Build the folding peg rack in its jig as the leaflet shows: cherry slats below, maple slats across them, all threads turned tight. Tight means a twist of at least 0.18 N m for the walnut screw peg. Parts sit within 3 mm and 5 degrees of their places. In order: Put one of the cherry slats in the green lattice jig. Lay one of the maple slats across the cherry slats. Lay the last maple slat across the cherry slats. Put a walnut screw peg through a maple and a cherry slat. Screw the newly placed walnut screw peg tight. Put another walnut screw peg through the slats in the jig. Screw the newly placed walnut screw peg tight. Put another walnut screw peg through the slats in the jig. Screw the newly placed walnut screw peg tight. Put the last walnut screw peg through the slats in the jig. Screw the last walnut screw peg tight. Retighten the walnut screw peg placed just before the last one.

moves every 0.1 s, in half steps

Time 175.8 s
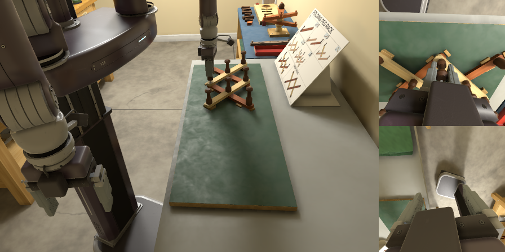C538 R442606326500600501400500495094e436480340 L513640517500600500534500594026e505513512

L496502499500610500500
L496500499500608500500
L496500499500608500500
L498502499502608501500
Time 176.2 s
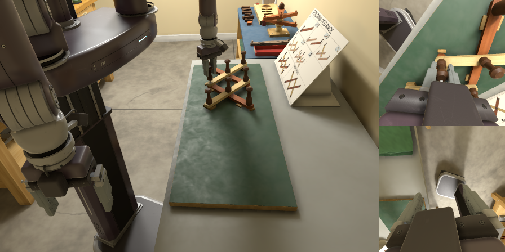C538 R442606326500600501400500495094e436480340 L513640517501600499592500539026e504513512

L498500499502608501500
L497500497499608502500
L498500499499608502500
L498502499500606500500
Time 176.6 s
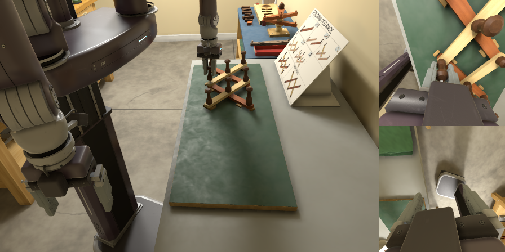C538 R442606326500600501400500495094e436480340 L513640517500600499591500458026e505513512

L498502499500606500500
L496500499500606500500
L497500497500606500500
L498502499500608500500
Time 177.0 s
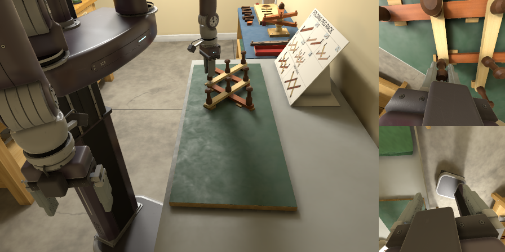C538 R442606326500600501400500495094e436480340 L513640517500600500541500409026e505513512

L498502499500608500500
L496500499500606500500
L498500499500604500500
L500500500502606501500
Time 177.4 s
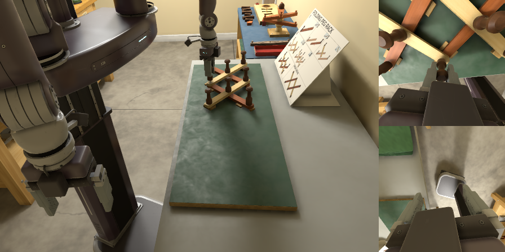C538 R442606326500600501400500495094e436480340 L513640517500600499461499408026e506513513

L498500499502606501500
L498500499500606500500
L498500501500606500500
L498500501500606500500
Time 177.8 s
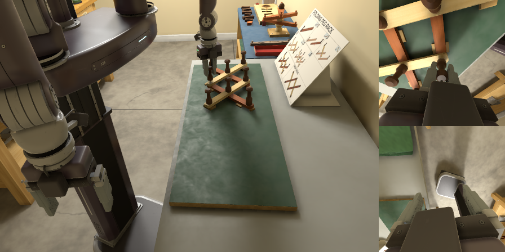C538 R442606326500600501400500495094e436480340 L513640517500600499406500466026e505513513

L498500499502606501500
L498500499502606501500
L498500499500598500500
L498500499500560500500
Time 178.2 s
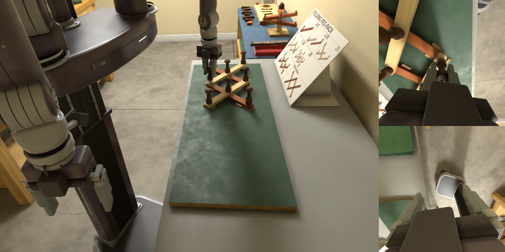C538 R442606326500600501400500495094e436480340 L513640517500600500415500553026e505513512

L498500499500520500500
hold
hold
L498500499500474500500
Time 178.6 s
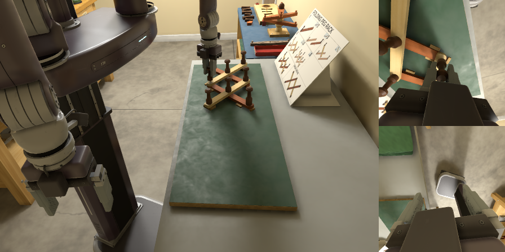C538 R442606326500600501400500495094e436480340 L513640517500600500420500561026e505513512

L498500499500446500500
L499500502500422500500
L499498502500402500500
L500498500500394500500
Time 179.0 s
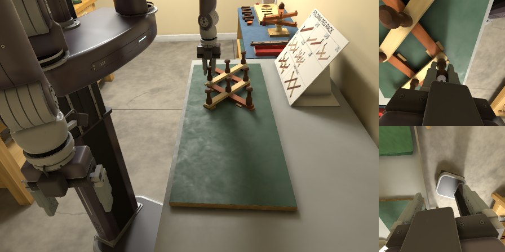C538 R442606326500600501400500495094e436480340 L512640517500600500400500508026e505513512

L500498500500394500500
L498498499498394499500
L498498499498396499500
L498498499500394500500
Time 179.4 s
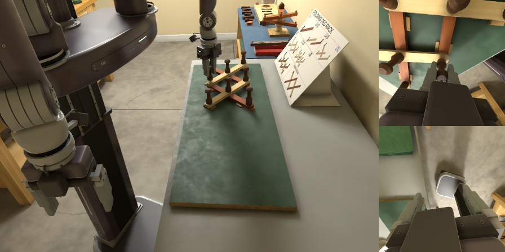C538 R442606326500600501400500495094e436480340 L513640517500600499426499433026e506513513

L500498500500394500500
L500498500500396500500
L498500499500396500500
L498498499498394499500
